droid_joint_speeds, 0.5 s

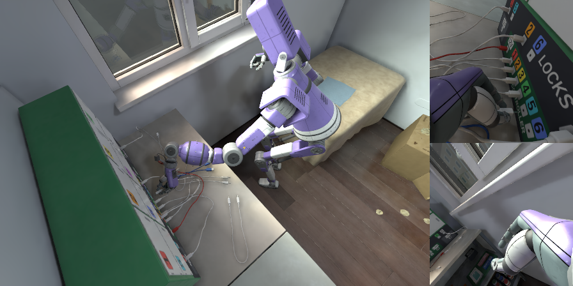R joints -9 16 62 136 111 -74 21, 278 -282 127, 22 91 -36, 97 -24 0, 13, tips 15 27 124, 15 66 125, 6 44 74, -10 41 66. L joints 72 40 -7 64 -11 -93 152, 564 629 45, 57 53 -62, 80 -52 30, 2, tips 15 -33 125, 16 -56 127, 6 -45 65, -10 -42 57. Torso joints 343. Base. Camera 135 865 1006, 22 -50 -84, -95 -29 -7

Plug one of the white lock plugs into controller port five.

[0.00, 0.00, 0.00, 0.00, 0.00, 0.00, 0.00, 0.87, 0.000, 0.000, 0.000, 0.000, 0.000, 0.000, 0.000, 0.000, 0.000, 0.000, 0.000, 0.000, 0.02, 0.00, -0.01, -0.02, -0.01, 0.00, 0.01, 1.00, 0.000, 0.000, 0.000, 0.000, 0.000, 0.000, 0.000, 0.000, 0.000, 0.000, 0.000, 0.000, 0.000, 0.000, 0.000, 0.000]
